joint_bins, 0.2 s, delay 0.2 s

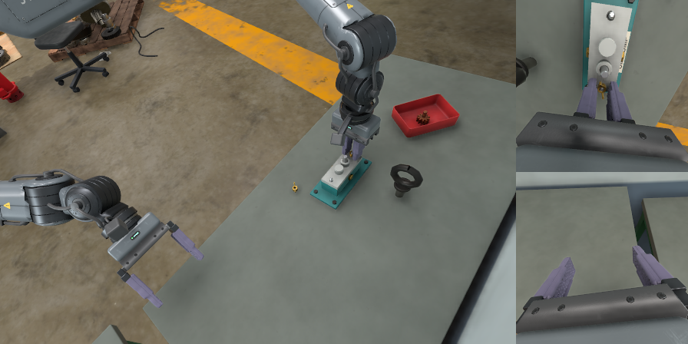R joints 12 50 -52 110 13 -49 -132, 524 -245 954, 79 0 -62, 10 -99 12, 94. L joints 68 15 -95 35 -66 -3 -164, 601 239 875, 0 0 -100, -100 7 0, 20. Torso joints 560. Base. Camera 818 -193 1456, -51 34 -79, 73 65 -20

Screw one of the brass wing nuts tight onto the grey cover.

128 128 128 128 128 128 128 255 129 129 128 130 127 128 129 52 128 128 128 128
